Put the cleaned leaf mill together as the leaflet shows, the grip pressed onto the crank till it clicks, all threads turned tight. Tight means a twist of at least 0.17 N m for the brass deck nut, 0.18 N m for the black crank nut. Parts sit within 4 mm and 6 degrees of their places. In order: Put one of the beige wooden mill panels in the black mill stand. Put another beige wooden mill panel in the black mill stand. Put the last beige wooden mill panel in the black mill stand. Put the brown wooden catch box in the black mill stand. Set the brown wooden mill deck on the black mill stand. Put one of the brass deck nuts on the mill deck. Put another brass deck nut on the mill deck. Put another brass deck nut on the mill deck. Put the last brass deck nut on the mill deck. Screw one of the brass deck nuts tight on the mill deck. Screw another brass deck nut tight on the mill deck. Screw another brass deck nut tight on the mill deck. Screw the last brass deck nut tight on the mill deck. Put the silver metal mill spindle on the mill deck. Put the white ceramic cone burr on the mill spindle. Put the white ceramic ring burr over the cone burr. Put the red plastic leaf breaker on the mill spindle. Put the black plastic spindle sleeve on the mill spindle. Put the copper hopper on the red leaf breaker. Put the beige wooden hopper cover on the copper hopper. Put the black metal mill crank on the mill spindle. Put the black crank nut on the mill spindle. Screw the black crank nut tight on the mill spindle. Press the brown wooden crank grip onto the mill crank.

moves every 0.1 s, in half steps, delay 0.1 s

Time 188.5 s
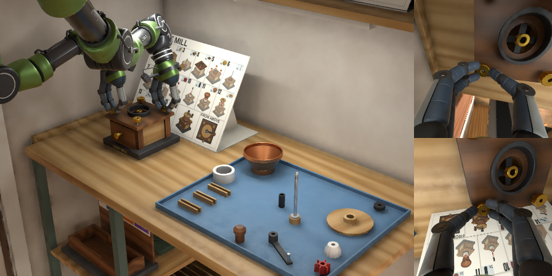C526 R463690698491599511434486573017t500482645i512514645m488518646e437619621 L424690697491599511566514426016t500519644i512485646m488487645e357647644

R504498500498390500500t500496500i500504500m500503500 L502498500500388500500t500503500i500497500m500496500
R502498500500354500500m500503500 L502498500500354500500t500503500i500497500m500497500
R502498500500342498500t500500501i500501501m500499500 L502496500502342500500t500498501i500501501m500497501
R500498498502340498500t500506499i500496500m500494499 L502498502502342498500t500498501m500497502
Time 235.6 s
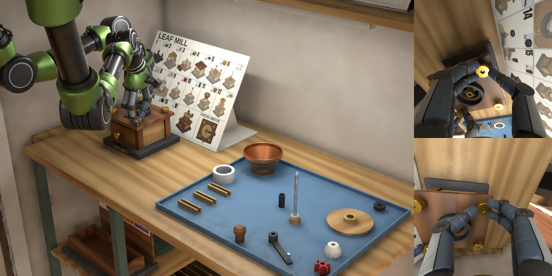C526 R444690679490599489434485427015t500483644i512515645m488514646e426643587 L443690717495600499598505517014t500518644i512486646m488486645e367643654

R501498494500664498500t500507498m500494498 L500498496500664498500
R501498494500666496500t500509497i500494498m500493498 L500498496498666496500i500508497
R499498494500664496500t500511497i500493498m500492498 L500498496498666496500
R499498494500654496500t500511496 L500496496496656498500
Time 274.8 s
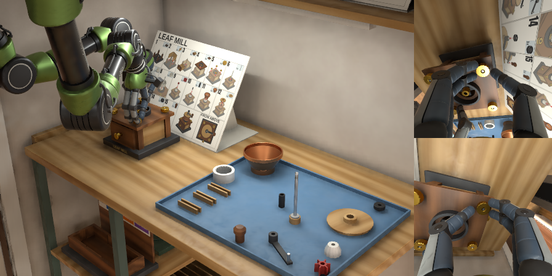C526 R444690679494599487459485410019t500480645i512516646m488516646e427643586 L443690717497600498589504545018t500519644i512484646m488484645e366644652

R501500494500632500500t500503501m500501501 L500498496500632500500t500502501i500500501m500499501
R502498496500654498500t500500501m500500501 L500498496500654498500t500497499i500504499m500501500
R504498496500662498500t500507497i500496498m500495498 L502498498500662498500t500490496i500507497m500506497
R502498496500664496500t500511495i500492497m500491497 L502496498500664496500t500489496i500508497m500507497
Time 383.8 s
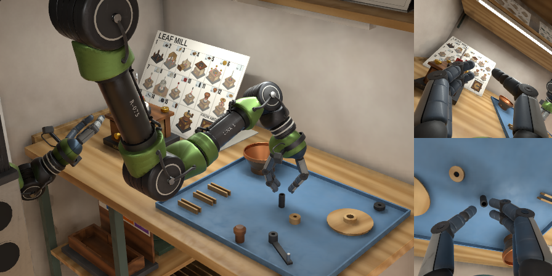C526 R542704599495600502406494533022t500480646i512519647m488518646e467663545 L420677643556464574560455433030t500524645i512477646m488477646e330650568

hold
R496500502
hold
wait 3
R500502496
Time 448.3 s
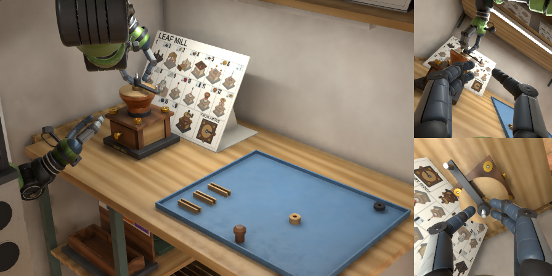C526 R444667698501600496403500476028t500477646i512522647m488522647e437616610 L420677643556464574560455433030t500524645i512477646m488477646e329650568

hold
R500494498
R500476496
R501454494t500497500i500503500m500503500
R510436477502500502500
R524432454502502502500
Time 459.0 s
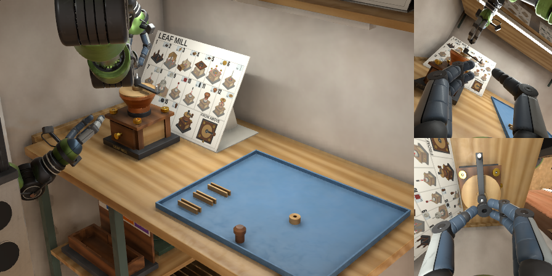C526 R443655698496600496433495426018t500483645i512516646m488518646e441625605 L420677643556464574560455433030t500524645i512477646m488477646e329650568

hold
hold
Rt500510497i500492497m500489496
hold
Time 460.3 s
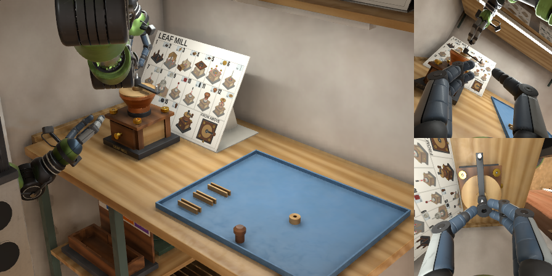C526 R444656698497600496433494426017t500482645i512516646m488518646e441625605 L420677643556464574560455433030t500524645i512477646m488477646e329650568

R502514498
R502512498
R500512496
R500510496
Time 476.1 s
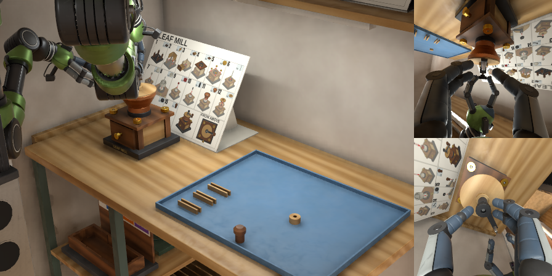C526 R443661698499600496474496404033t500475646i512525647m488524647e443631601 L414665696582557502498500600033t500525645i512475646m488475646e369666597

L504504500
L508510503
L510510503
L512510501
L518512498
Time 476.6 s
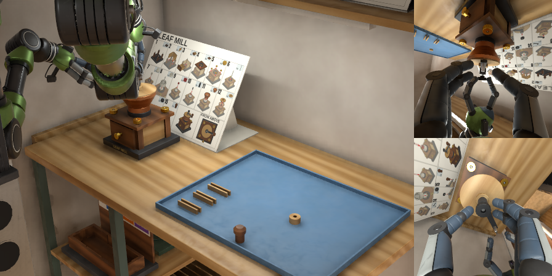C526 R443661698499600496474496404033t500475646i512525647m488524647e443631601 L415666697582557502498500600033t500525645i512475646m488475646e369666597

L526516498
L532520497
L534522499
L530520497
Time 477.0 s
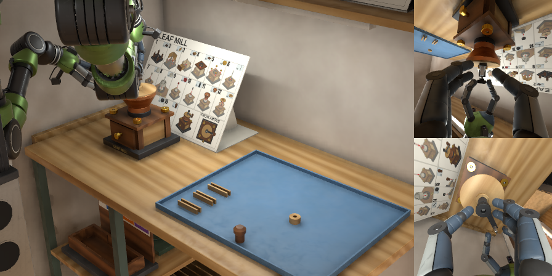C526 R443661698499600496474496404033t500475646i512525647m488524647e443631601 L419669697582557502498500600033t500525645i512475646m488475646e368666597

L524514498t500496500i500504500m500504500
L516508497m500505500
Lt500496500i500504500
Lt500496500i500504500m500505500
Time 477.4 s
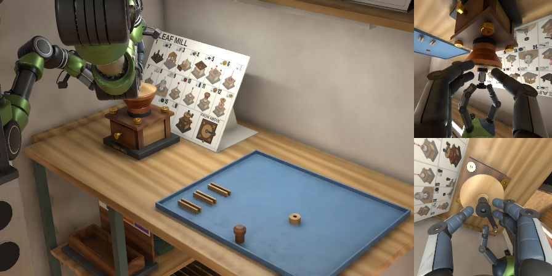C526 R443661698499600496474496404033t500475646i512525647m488524647e443631601 L422672697582557502498500600026t500522645i512478646m488479647e368666596

Lt500496500i500504500m500505500
Lt500496500i500504500m500505500
Lt500496500i500504500m500505500
Lt500496500i500504500m500505500
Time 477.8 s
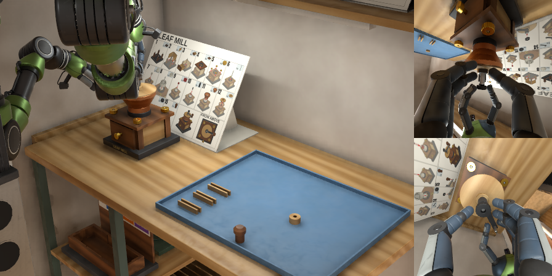C526 R443661698499600496474496404033t500475646i512525647m488524647e443631601 L423672697582557502498500600017t500517645i512483646m488484647e368666596

Lt500496500i500504500m500505500
Lt500496500i500505500m500505500
Lt500501500m500501500
Lt500501500i500505500
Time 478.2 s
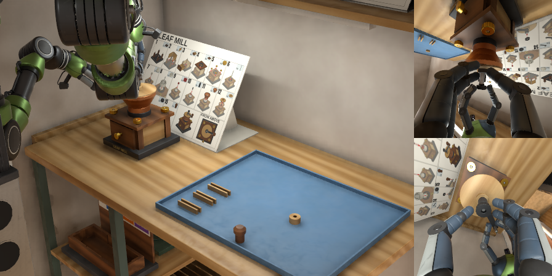C526 R443661698499600496474496404033t500475646i512525647m488524647e443631601 L423672697582557502498500600009t500514646i512488646m488488647e368666596

Li500505500m500500499
Li500505500
Li500505500
Lt500497499i500501499m500502500
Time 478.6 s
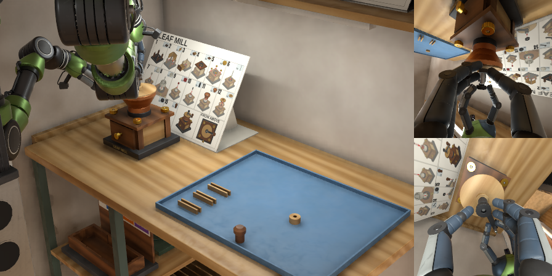C526 R443661698499600496474496404033t500475646i512525647m488524647e443631601 L423672697582557502498500600008t500516646i512492647m488488646e368666596

Lt500494498i500503498m500504499
Li500502498
Li500504498m500504498
Lt500495498m500505498
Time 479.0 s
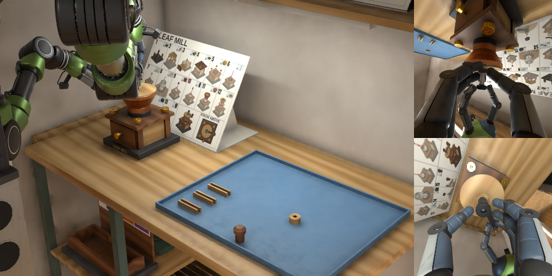C526 R443661698499600496474496404033t500475646i512525647m488524647e443631601 L423672697582557502498500600006t500514645i512493646m488489646e368666596

hold
hold
R500498498
R498498500
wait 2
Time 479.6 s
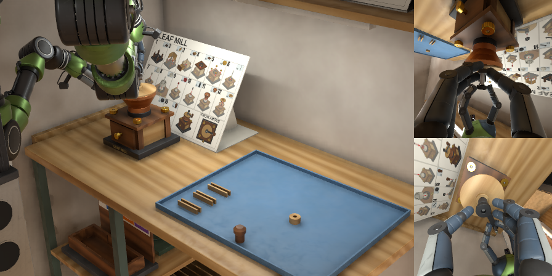C526 R443661698499600496474496404033t500475646i512525647m488524647e443630601 L423672697582557502498500600006t500514645i512493646m488489646e368666596

hold
Rt500505500i500495500m500496500
R500500496500498500500t500506500m500495500
R500502496500504500500t500506500i500495500m500495500
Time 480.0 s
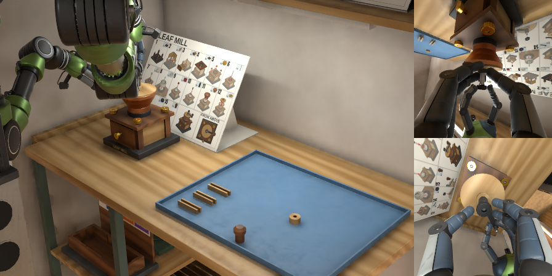C526 R443661698499600496474496404027t500478646i512521647m488522647e443630601 L423672697582557502498500600006t500514645i512493646m488489646e368666596

R500506496500544500500t500505500i500495500m500495500
R501508494500594500500t500502499i500498499m500499499
R501506494500634500500t500507497i500495498m500495498
R500504496502654500500t500513495i500491497m500490497
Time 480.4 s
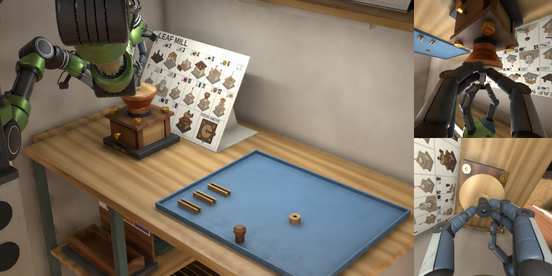C526 R443662698497600496441495420020t500481645i512518646m488519646e441628603 L423672697582557502498500600006t500514645i512493646m488489646e368666596

R502498498502660498500t500515494i500489496m500488496
R502496498502652496500t500511496i500492497m500491497
R504494496502614496500t500503499i500498499m500498499
R504492496500562496500t500498500i500501500m500502500
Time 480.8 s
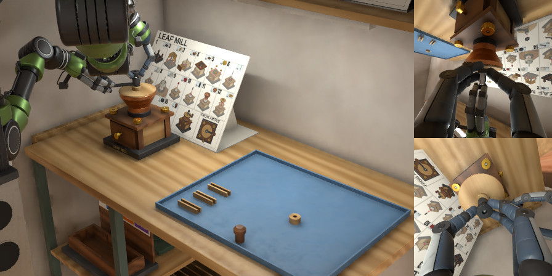C526 R443662698495600500401495486018t500483645i512517646m488518646e438615610 L423672697582557502498500600005t500513645i512493646m488489646e368666596

R502490496500484498500t500497500i500503500m500503500
R500488496500416498500t500496500i500504500m500504500
R500490496500370500500t500496500i500504500m500504500 L500498496
R500494496500348500500t500503501i500497501m500497501
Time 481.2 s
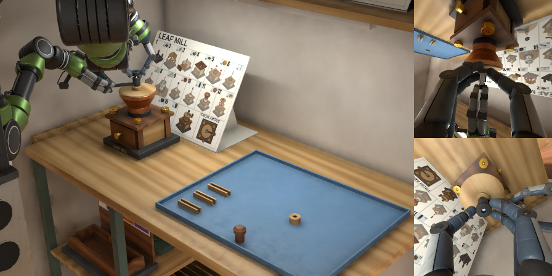C526 R443661698496600498407495463027t500478645i512521646m488522646e438620608 L423672697582557502498500600005t500513645i512493646m488489646e368666596

R502496498502342498500t500499501i500497501
R502498500504348498500i500496500
R502498500504386498500t500501500i500499500m500499500
R502500498504438500500t500509497i500495498m500495498
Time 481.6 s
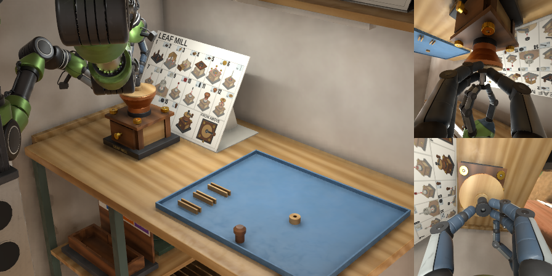C526 R443661698499600496462496408023t500478646i512518646m488519647e442630602 L423672697582557502498500600005t500513645i512493646m488489646e368666596

R502504496502516500500t500515495i500491497m500491496
R502508496500584502500t500517493i500488495m500488495
R500506496500632500500t500515494i500488496 Li500502499m500506498
R500504496502654500500m500488496
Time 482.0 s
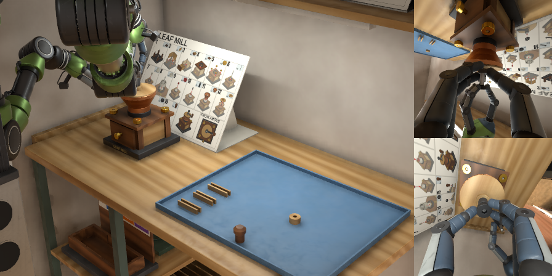C526 R443662698497600496441495419018t500482644i512516645m488518646e441628603 L423672697582557502498500600005t500513645i512493646m488489646e368666596

R502504496502660498500
R504502496502654496500t500510497i500493498m500490497
R504500496500616496500t500503499i500498499m500497499
R504498496500564496500t500499500i500501500m500501500
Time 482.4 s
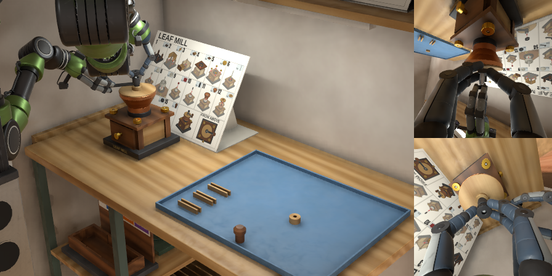C526 R443662698495600500401495485018t500482644i512516645m488518646e438615610 L423672697582557502498500600005t500513645i512492646m488489646e368666596

R502496496500486496500t500498500i500503500m500502500
R502492496500418498500t500497500i500504500m500503500
R500492496500370500500t500497500i500504500m500503500
R502492496500348500500t500498501i500498501m500496500
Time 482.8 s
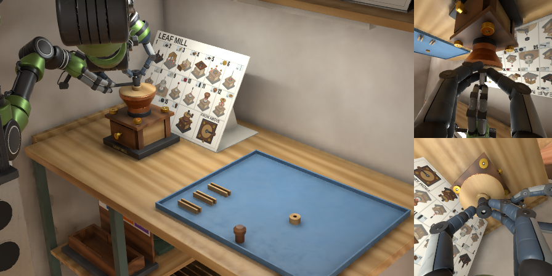C526 R443662698496600498407495463025t500478645i512519645m488522646e438620608 L423672697582557502498500600005t500513645i512492646m488489646e368666596

R502494498502342498500t500498501i500498501m500496500
R502496500504348498500m500496500
R502498500504386498500t500502500m500499500
R502500500504438500500t500510497i500495498m500495498
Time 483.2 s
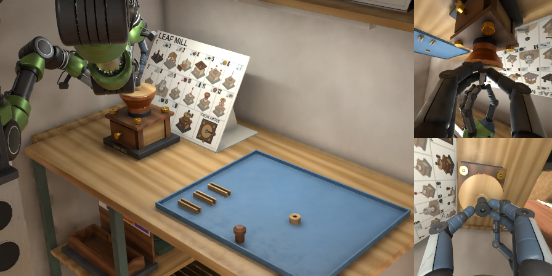C526 R443661698499600496462495408024t500477646i512518646m488518646e442630602 L423672697582557502498500600005t500513645i512492646m488489646e368666596

R502504498502516500500t500515495i500490497m500490497
R501508494500584500500
R501506494500632500500i500491497m500489497
R500506496502654500500t500512496i500490497m500488496
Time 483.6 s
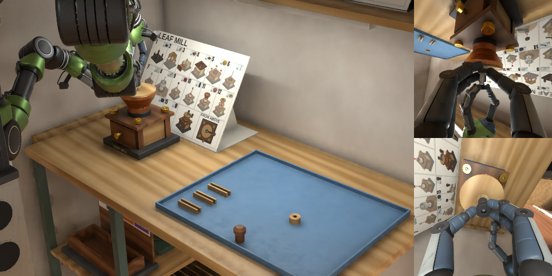C526 R443662698497600496433495426017t500482644i512515646m488517646e441628603 L423672697582557502498500600005t500513645i512493646m488489646e368666596

R502504498502660498500t500513495
R504504496502654496500t500510497i500492498m500491497
R504502496500616496500t500503499i500498499m500497499
R503498494500566496500t500499500i500501500m500501500
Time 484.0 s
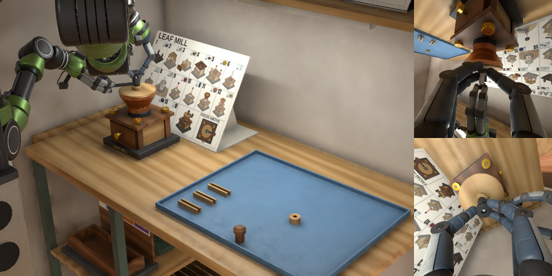C526 R443662698495600500401495485018t500482644i512515646m488517646e438615610 L423672697582557502498500600005t500513645i512492646m488490646e368666596

R504496496500486498500t500498500i500502500m500502500
R502494496500418498500t500497500i500503500m500503500
R502494496500370498500t500496500i500504500m500503500
R502494496500348498500t500502502i500502501m500501501
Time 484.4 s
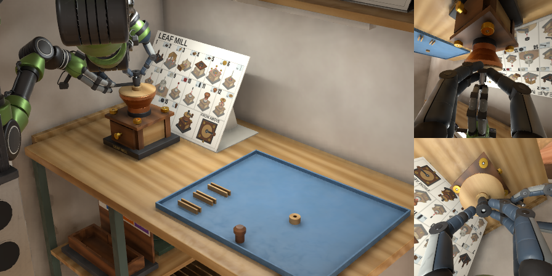C526 R443662698496600498407495462024t500478644i512519646m488520646e438620608 L423672697582557502498500600005t500513645i512492646m488489646e368666596

R502496496502342498500t500502502i500502501m500501501
R502496498502348498500t500503501
R500498500504386500500t500503498i500497499m500496499
R502500500504438500500t500509496i500492497m500491497
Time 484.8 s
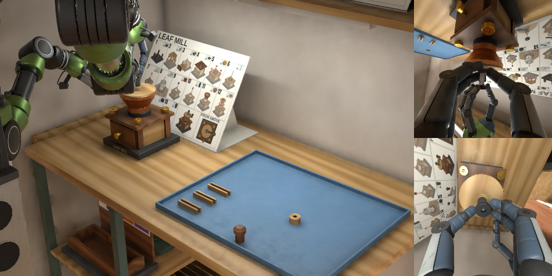C526 R443661698499600496462495408023t500480646i512520646m488521647e442630602 L423672697582557502498500600005t500513645i512493646m488489646e368666596

R502504498502516500500t500514494i500488496m500487496
R502508496500584500500t500514495i500489497m500488496
R501506494500632500500m500488496
R500506496502654498500
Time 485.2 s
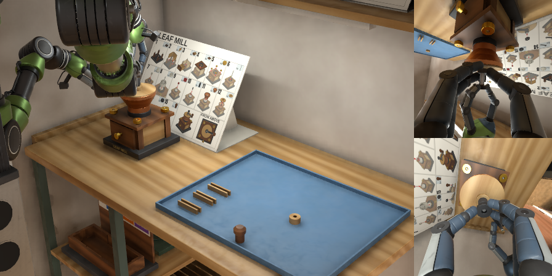C526 R443662698497600496441495419018t500483644i512516645m488519646e441628603 L423672697582557502498500600005t500513645i512493646m488489646e368666596

R502504496502660498500
R504504496502654496500
R504504496500614496500
R505504493500568496500
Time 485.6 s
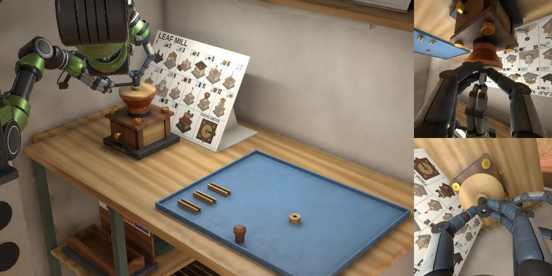C526 R443662698495600500401495485017t500483644i512516645m488519646e438615610 L423672697582557502498500600005t500513645i512492646m488490646e368666596

R503504494
hold
hold
hold
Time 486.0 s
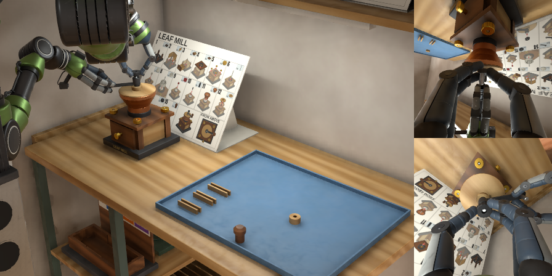C526 R443662698496600500400496498017t500483644i512516645m488519646e438612612 L423672697582557502498500600005t500513645i512492646m488490646e368666596

R502502496500504498500t500509497i500493498m500491497
R502498496500498500500t500503499i500498499m500497499
R500496498498456500500t500499500i500501500m500501500
R500494498498406500500t500498500i500502500m500502500
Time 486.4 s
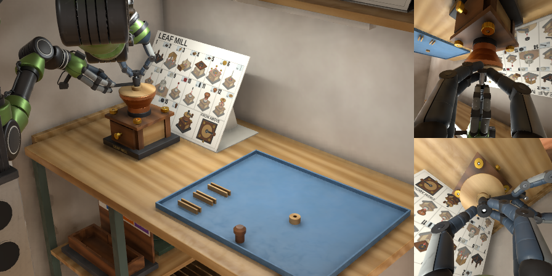C526 R443662698496600500400496494020t500482644i512517645m488520646e438613611 L423672697582557502498500600005t500513645i512492646m488490646e368666596

R500494498500366500500t500497500i500503500m500503500
R502494496502346500500t500500501i500500501m500499500
R502496496502342498500t500507498i500495499m500494498
R502496498504348498500t500514496i500490498m500489497
